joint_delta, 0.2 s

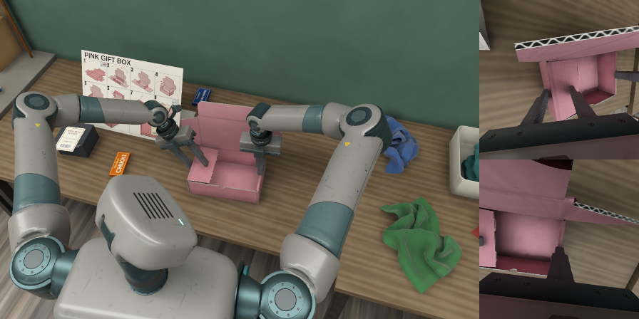R joints 102 24 -122 95 100 -62 67, 626 -126 868, 0 0 -100, -4 -100 0, 0. L joints 97 32 -121 92 117 -43 41, 635 99 854, -2 -44 -90, -3 -90 44, 54. Torso joints 696. Base. Camera -183 -219 1972, 60 12 -79, 16 -99 -3

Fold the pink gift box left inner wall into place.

R494499498497497504499500 L525423439485440480597495
